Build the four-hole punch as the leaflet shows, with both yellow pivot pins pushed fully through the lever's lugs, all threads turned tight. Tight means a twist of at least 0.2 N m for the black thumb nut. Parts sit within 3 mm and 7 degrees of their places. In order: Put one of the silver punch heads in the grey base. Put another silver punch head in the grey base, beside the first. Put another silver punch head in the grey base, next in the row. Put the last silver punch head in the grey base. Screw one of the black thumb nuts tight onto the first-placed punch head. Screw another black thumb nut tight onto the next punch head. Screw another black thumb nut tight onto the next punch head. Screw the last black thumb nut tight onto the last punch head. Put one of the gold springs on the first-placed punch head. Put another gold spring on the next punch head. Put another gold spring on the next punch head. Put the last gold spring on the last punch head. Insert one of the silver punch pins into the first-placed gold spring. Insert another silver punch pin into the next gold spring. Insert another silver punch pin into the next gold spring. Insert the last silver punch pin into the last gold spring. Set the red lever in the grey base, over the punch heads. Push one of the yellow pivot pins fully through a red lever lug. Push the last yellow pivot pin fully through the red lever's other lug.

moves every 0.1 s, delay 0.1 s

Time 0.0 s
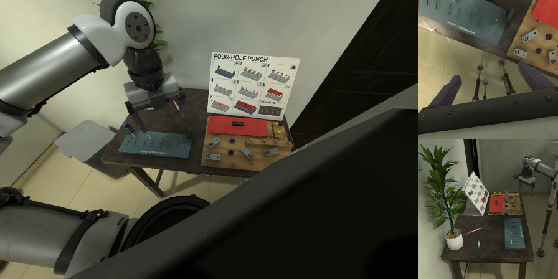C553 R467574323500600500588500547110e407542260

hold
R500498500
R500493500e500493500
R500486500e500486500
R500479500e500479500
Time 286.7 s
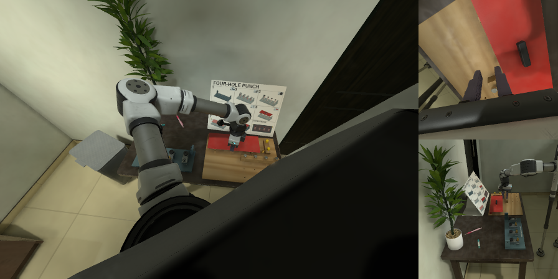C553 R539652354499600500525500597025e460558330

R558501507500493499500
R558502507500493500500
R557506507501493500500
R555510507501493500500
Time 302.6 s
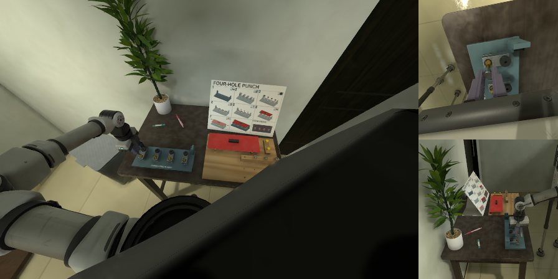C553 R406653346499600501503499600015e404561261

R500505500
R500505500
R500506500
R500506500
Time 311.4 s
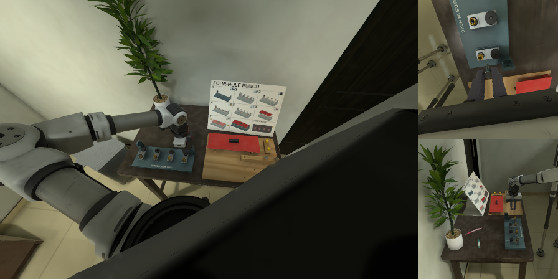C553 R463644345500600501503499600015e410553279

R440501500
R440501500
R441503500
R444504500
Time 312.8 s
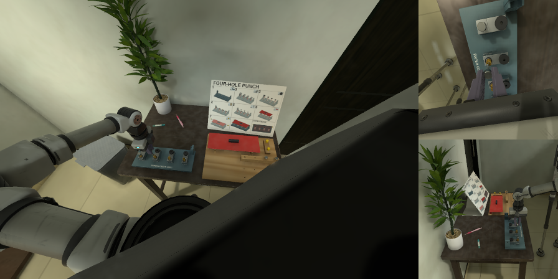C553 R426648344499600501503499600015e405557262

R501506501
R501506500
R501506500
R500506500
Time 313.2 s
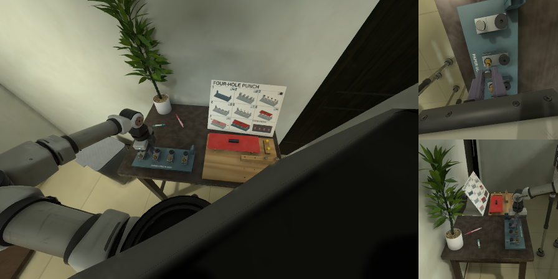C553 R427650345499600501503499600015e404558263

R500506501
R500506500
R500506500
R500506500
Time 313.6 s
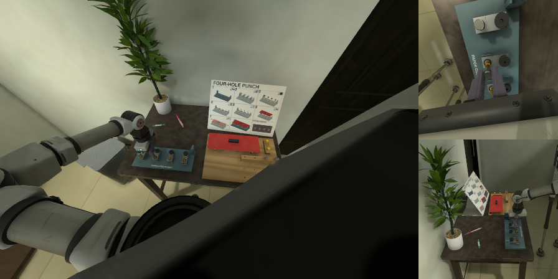C553 R427653345499600501503499600015e404560264

R500505500
R500505500
R500506500
R500507500
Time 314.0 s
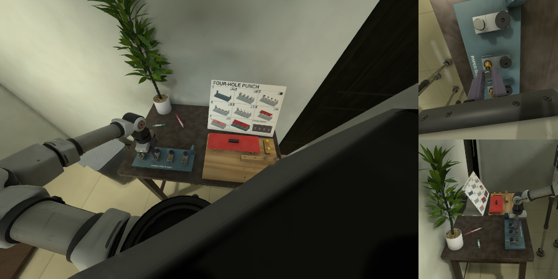C553 R427655345499600501503499600015e404561264

R500506500
R500506500
R500506500
R500505500
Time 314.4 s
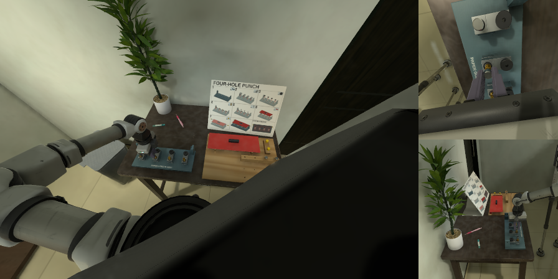C553 R427658345499600501503499600015e404562265

R500504500
hold
hold
hold
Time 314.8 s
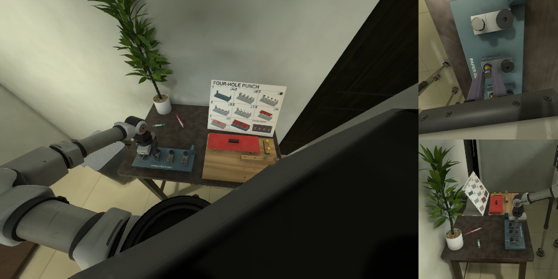C553 R426659345499600501503499600015e404563265

R500500500500500500510
hold
hold
hold
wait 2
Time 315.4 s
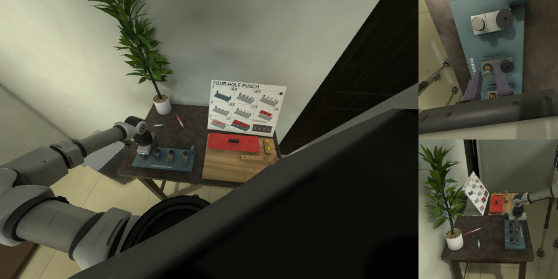C553 R426659345499600501503499600025e404563265

R502496500
R504489500
R515483500
R533481500
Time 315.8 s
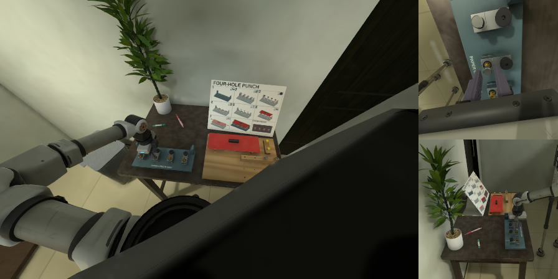C553 R429655345499600501503499600025e404561265

R550486499
R558493499
R560499499
R560500500
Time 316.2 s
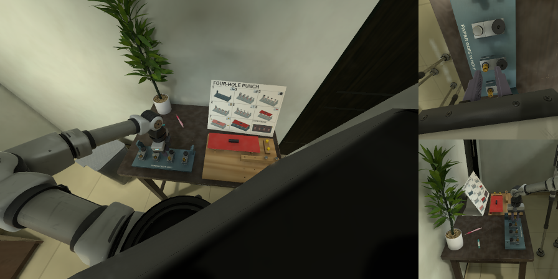C553 R451652345499600501503499600025e407557273

R560500500499500499503
R560500499
R560500499
R560499499
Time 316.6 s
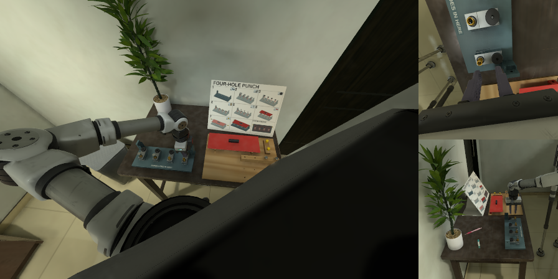C553 R478652345500600500503500600028e413558289

R560499500
R560500500500500500500
R560500500
R560500499e535511541
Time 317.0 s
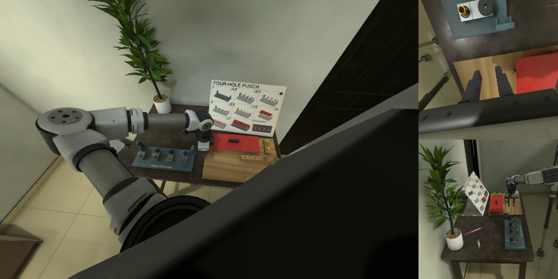C553 R500651345500600500503500600028e425561306

R560500499
R560500500
R561500500
R560500499
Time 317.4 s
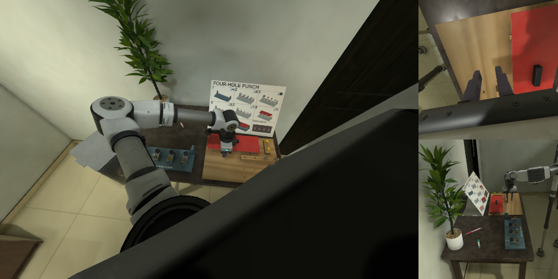C553 R528658341500600500503500600028e445571319

R560500499
R560500500
R560500500
R560500500500500500500
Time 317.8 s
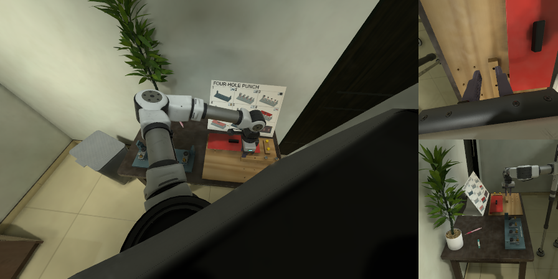C553 R550652345500600500503500600028e463568333

R560501500500500500503
R558504500
R547507500
R530511499
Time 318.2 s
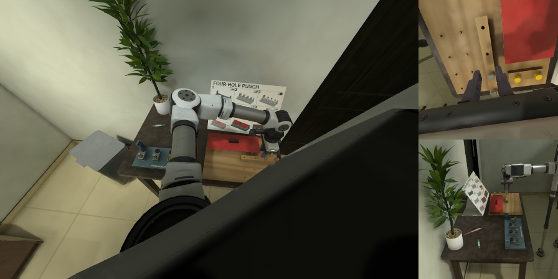C553 R573653344499600500503500600031e485572337

R514511500
hold
R501502500
hold
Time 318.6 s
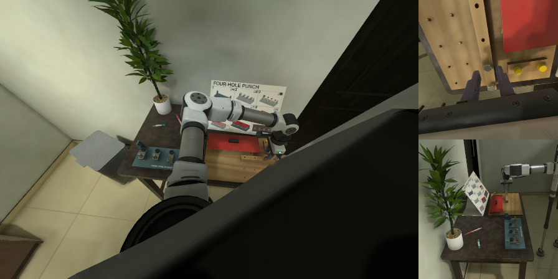C553 R576656344500600500503500600031e489574337

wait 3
R500507500
R499514499
R499518499
R500516500
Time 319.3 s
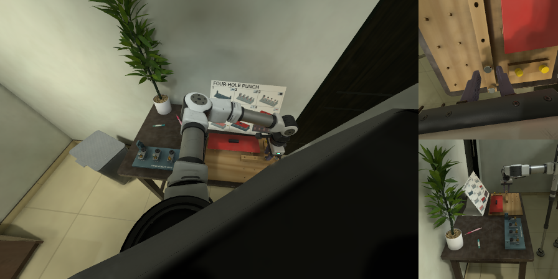C553 R576664344500600500503500600031e489580337

R500510500501500500500
hold
hold
R500500500500500500478
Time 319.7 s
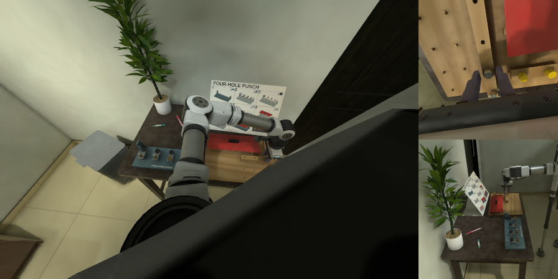C553 R576663344500600501503499600031e490577337

hold
R500500500
hold
hold
hold
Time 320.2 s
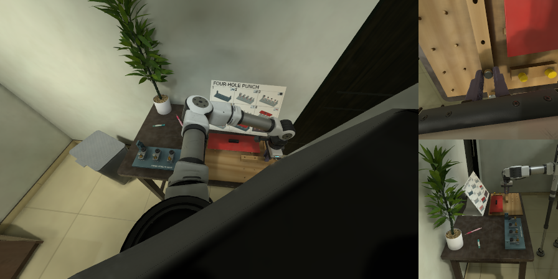C553 R576663344500600501503499600015e490577337

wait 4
R500493500
R500485500
R500477501
R497473500
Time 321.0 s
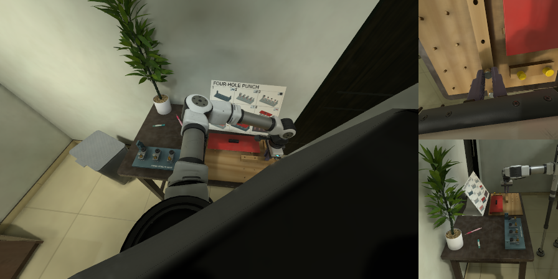C553 R576658344500600501503499600015e489575337

R485470500
R470470500
R455477500
R446485499
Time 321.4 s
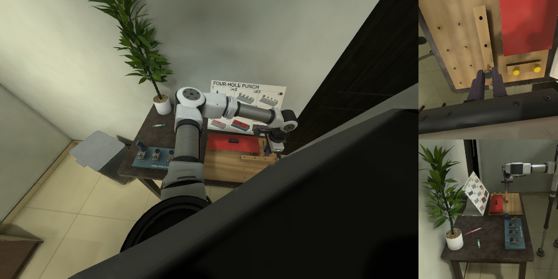C553 R568648344500600501503499600015e477567336

R442493499
R442496500
R442499500
R441500500
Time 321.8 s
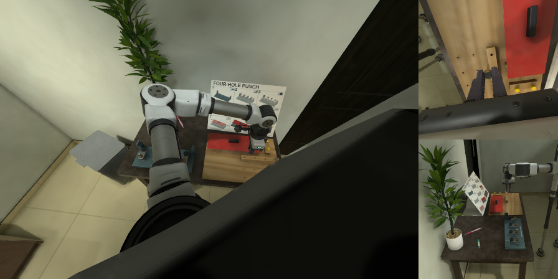C553 R545645344500600501503499600015e455563329

R441500499
R442500499
R442500499
R442501500
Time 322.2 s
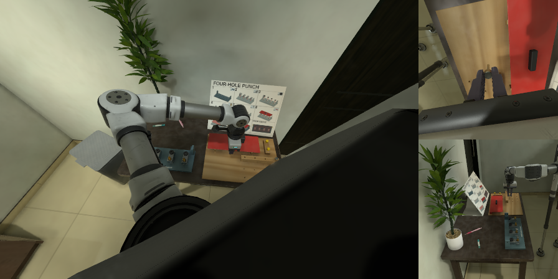C553 R518645343500600501503499600015e435560316

R442500500
R442500500
R442500499
R441500499e469499455
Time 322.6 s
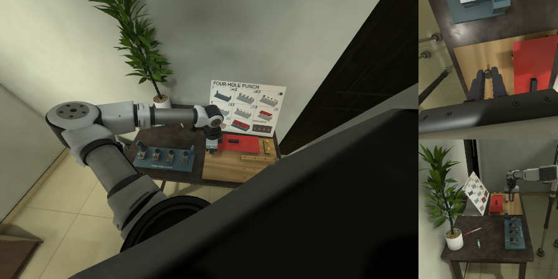C553 R494645343500600501503499600015e420558299

R441500500
R442500500
R442501500
R442502500
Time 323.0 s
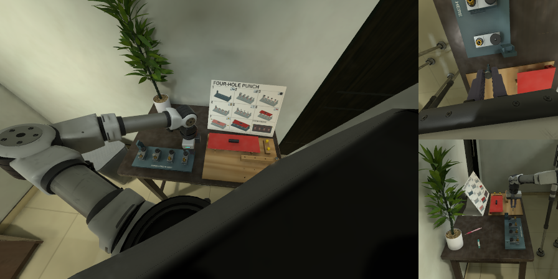C553 R470645343500600501503499600015e410557281

R443503500500500500500
R448504500
R461506499
R476507500
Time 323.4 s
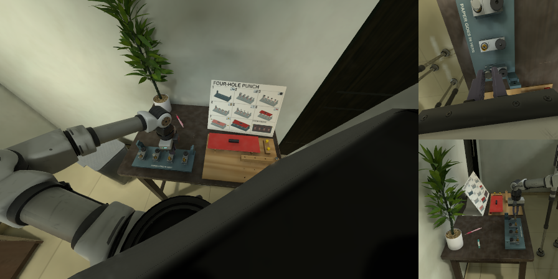C553 R449646342500600501503499600015e406558268

R489505500
hold
hold
R500500500
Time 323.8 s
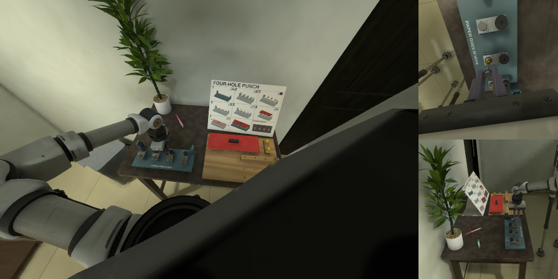C553 R446647342499600501503499600015e405559267

hold
R500502500
R500504500
R500506501
R500506501
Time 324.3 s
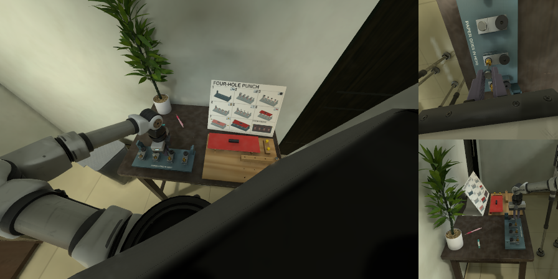C553 R446649343499600501503499600015e405559268

R500506500
R501505500
R501505500
R500506500
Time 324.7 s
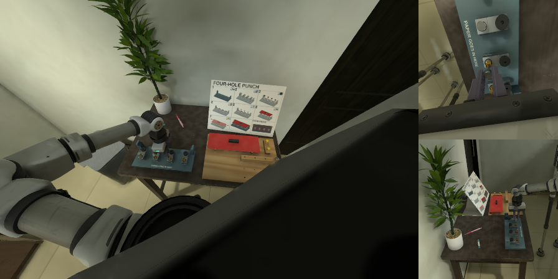C553 R446651343499600501503499600015e405561268

R500506500
R500506500
R500505500
R500506500
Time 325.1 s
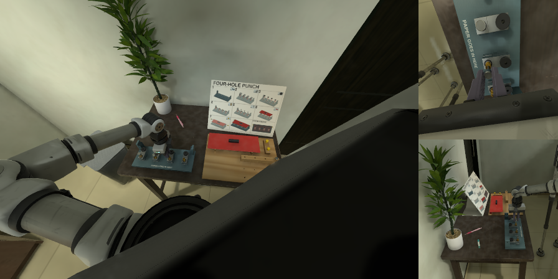C553 R446654343499600501503499600015e405562269

R500506500
R500506500
R500505500
R500505500
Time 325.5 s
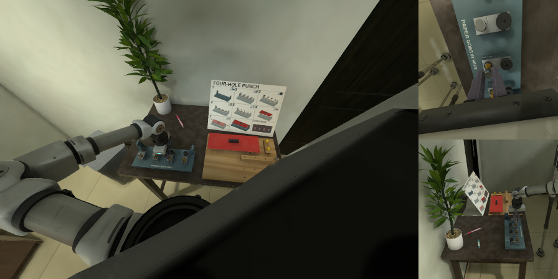C553 R446656343499600501503499600015e405563269

R500506500
R500506500
R500505500
R500504500
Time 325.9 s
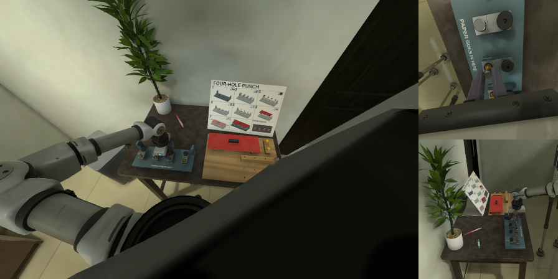C553 R446658343499600501503499600015e405565270

hold
hold
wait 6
R500500500500500500510
hold
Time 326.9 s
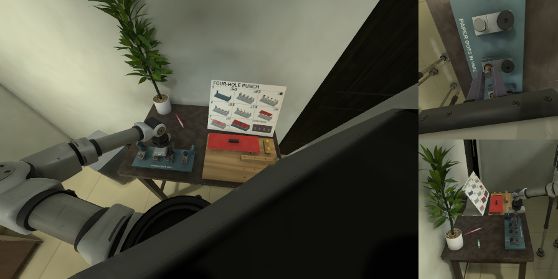C553 R446659343499600501503499600015e405565270

hold
hold
R501498501
R502491501
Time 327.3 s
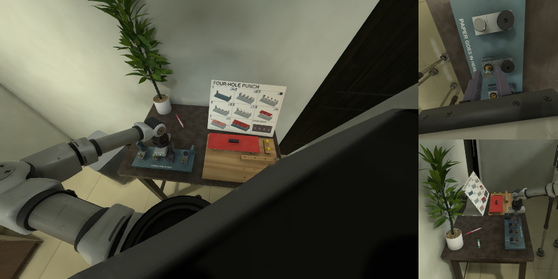C553 R446659343499600501503499600025e405565270

R509485500
R526482499
R543484499
R553490500
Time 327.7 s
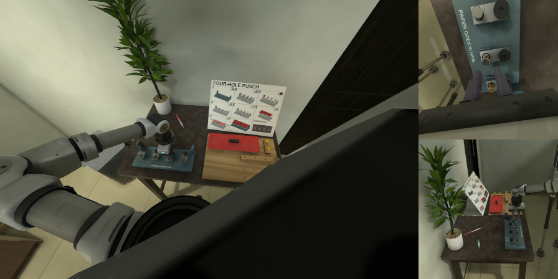C553 R458656342499600501503499600025e406566273

R556497500
R558500500
R558500500500500500503
R558499500
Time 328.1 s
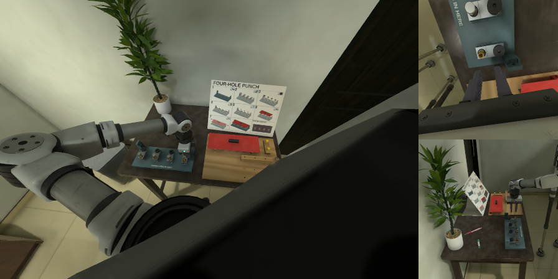C553 R479651343499600501503499600025e413562289

R558500499
R559500499
R558500500
R558500500
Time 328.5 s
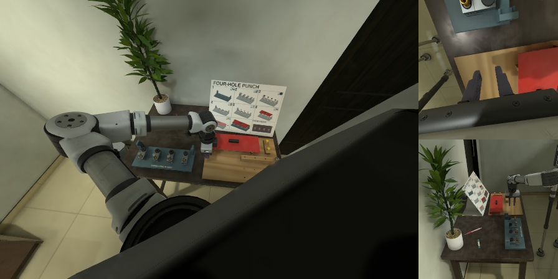C553 R506651343499600501503499600028e425564307

R558500500
R558500500
R558500500
R558500500
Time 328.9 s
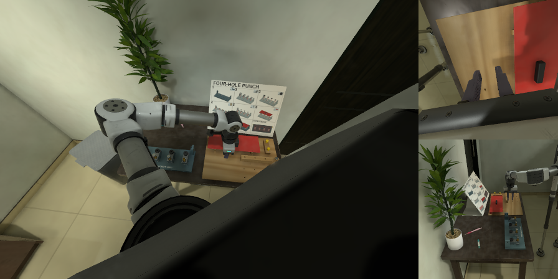C553 R527651343499600501503499600028e442567322

R558500500
R558500500
R558500500499500500500
R558500500
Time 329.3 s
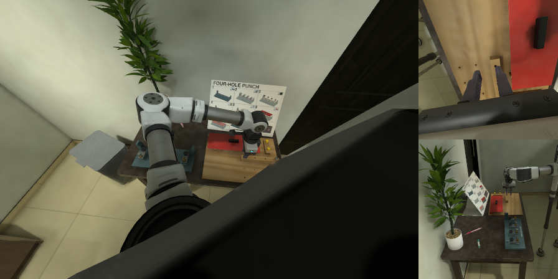C553 R551651343499600500503500600028e464570333

R558500500
R558500500
R557500500500500499503
R556503500
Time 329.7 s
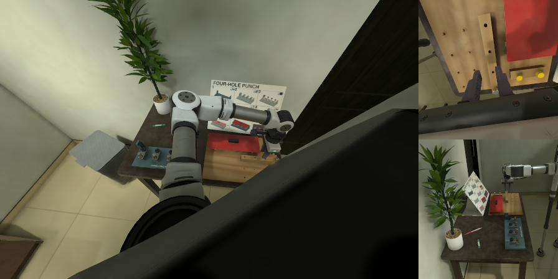C553 R574651343499600499503501600028e486573337

R549506500
R534510500
R518511501
R507508501
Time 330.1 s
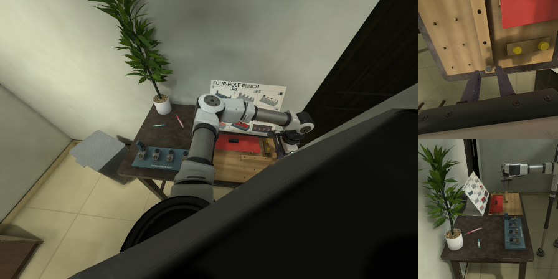C553 R590655343500600499502501600031e501577337

R502503500
hold
hold
hold
hold
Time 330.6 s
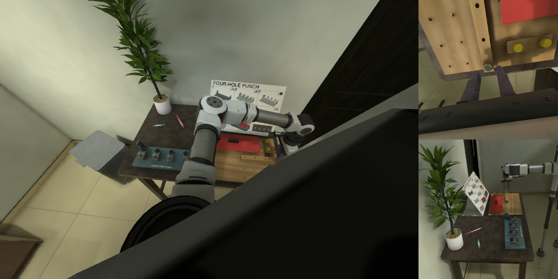C553 R590656343500600500503500600031e501577337

R499507500501500500500
R499514499
R500519499
R501517500
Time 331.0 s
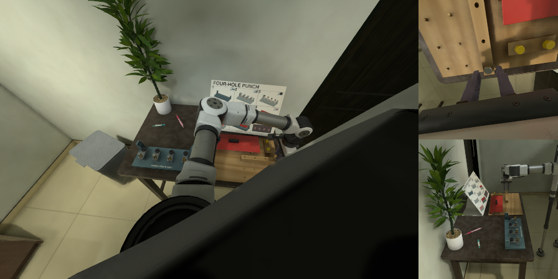C553 R590661343500600500502500600031e502579337

R500511500
hold
hold
R500500500501500500478
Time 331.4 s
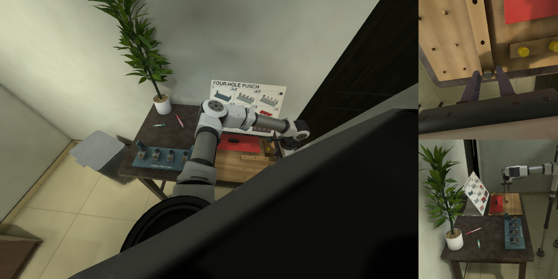C553 R590663343500600500503500600031e502581337

hold
hold
hold
hold
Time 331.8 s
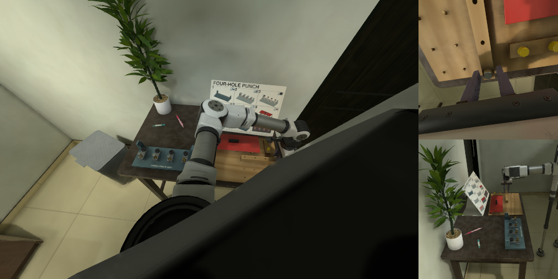C553 R590663343500600501503499600018e502580337

hold
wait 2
R500492500
R500484500e497495501
R499476500
